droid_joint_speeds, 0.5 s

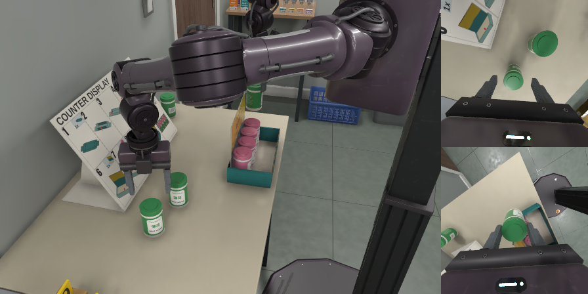R joints 109 39 -115 120 -71 6 90, 401 -141 190, 0 0 -100, -98 19 0, 53. L joints 106 65 -126 100 -67 3 -115, 450 372 125, 0 0 -100, -84 -54 0, 74. Torso joints 841. Base. Camera -20 898 712, 39 -73 -57, -89 -46 0

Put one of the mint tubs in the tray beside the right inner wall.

[-0.01, -0.28, 0.06, 0.36, 0.07, -0.10, 1.23, 0.57, 0.00, -0.01, 0.00, 0.00, 0.00, 0.00, 0.01, 0.33, 0.001, 0.000, 0.000, 0.000]
